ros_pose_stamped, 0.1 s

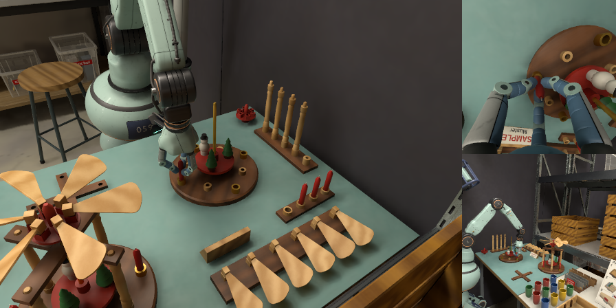R 413 -43 870, -13 5 -99, 21 98 2, 9, tips 0 -12 146, 10 6 146, -12 6 146. Base. Camera 1016 -296 1432, -65 44 -62, 54 84 4
pose: {position: {x: 0.4134, y: -0.0428, z: 0.8701}, orientation: {x: -0.107, y: -0.992, z: -0.019, w: 0.067}}
gripper: {position: 0.0088}
thumb: {thumb_x: 0.0000, thumb_y: -0.0118, thumb_z: 0.1456}
index: {index_x: 0.0101, index_y: 0.0064, index_z: 0.1465}
middle: {middle_x: -0.0118, middle_y: 0.0064, middle_z: 0.1456}
base: {forward: 0.0000, left: 0.0000, turn_left: 0.000}

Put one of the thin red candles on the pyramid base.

pose: {position: {x: 0.4134, y: -0.0428, z: 0.8698}, orientation: {x: -0.107, y: -0.992, z: -0.019, w: 0.067}}
gripper: {position: 0.0031}
thumb: {thumb_x: 0.0000, thumb_y: -0.0148, thumb_z: 0.1456}
index: {index_x: 0.0132, index_y: 0.0084, index_z: 0.1465}
middle: {middle_x: -0.0138, middle_y: 0.0074, middle_z: 0.1456}
base: {forward: -0.0002, left: 0.0001, turn_left: 0.000}
